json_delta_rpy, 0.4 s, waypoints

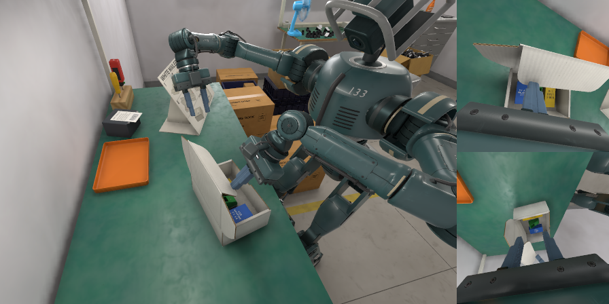R 492 -198 251, -2 50 -86, -100 0 2, 40. L 513 83 194, 50 -20 -84, -11 -98 17, 0. Base. Camera 721 394 632, -38 -65 -66, -88 48 3

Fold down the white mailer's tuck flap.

{"right": {"position": {"x": 0.8, "y": 0.9, "z": -0.9}}, "left": {"position": {"x": -4.5, "y": 0.1, "z": 10.0}, "rotation": {"roll": -0.1, "pitch": 2.8, "yaw": 0.0}}, "base": {"forward": -0.2, "left": 0.0, "turn_left": 0.0}}
